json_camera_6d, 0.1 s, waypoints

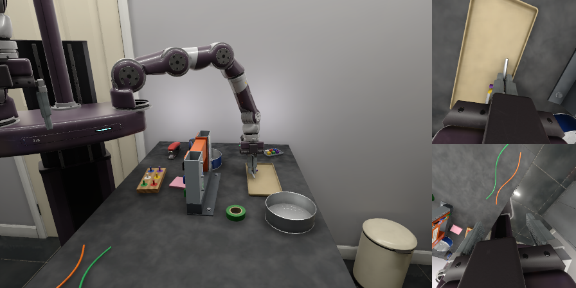R -381 -32 477, 1 94 35, -82 20 -53, 94. L 151 111 1046, 4 99 10, -100 4 -6, 7. Base. Camera 501, -1 -94 -35
{"right": {"position": [-0.381, -0.032, 0.477], "rotation": [0.567, 0.284, -0.773, -0.824, 0.204, -0.529], "gripper": 0.094}, "left": {"position": [0.151, 0.111, 1.046], "rotation": [0.060, 0.096, -0.994, -0.998, 0.043, -0.056], "gripper": 0.007}, "base": [0.000, 0.000, 0.000]}

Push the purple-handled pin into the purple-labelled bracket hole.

{"right": {"position": [-0.382, -0.033, 0.477], "rotation": [0.567, 0.283, -0.774, -0.824, 0.205, -0.529], "gripper": 0.094}, "left": {"position": [0.126, 0.067, 1.045], "rotation": [0.182, 0.109, -0.977, -0.982, 0.070, -0.175], "gripper": 0.000}, "base": [0.000, 0.000, 0.000]}
